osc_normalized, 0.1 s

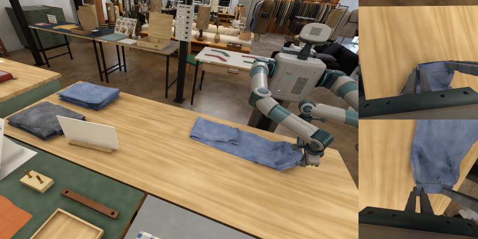R 647 61 904, -34 24 -91, -94 -6 33, 11. L 524 66 902, 24 23 -94, 97 -10 22, 11. Base. Camera 1450 -451 1617, -77 -20 -61, -31 95 8

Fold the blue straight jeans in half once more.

[0.000, -0.041, 0.060, 0.034, 0.002, 0.000, 0.88, -0.001, -0.036, 0.060, 0.041, 0.006, -0.014, 0.88, 0.000, 0.000, 0.000]
